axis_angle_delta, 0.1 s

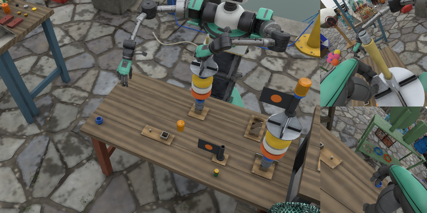R 612 -421 251, 0 1 -100, 100 9 0, 54, tips 15 12 125, 24 81 125, 6 82 126, -10 40 66, -22 39 59. L 502 -1 484, -20 -3 -98, -4 100 -2, 0, tips 14 -42 123, 24 -55 125, 6 -55 125, -10 -43 56, -22 -42 50. Base. Camera 1692 352 1523, -58 -30 -76, -44 90 -2

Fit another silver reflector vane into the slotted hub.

right position: 0.0 0.0 0.0; gripper: 5.4; thumb: 0.0 0.0 0.0; index: 0.0 0.0 0.0; middle: 0.0 0.0 0.0; ring: 0.0 0.0 -0.1; little: 0.1 0.0 -0.1
left position: -0.7 0.1 -0.8; rotation: -0.71 0.01 0.71 2.1; gripper: 0.1; thumb: 0.0 -1.0 -0.4; index: -0.2 0.6 -0.2; middle: 0.0 0.6 -0.3; ring: 0.0 0.0 0.0; little: 0.0 0.0 0.0
base: 0.0 0.0 0.0
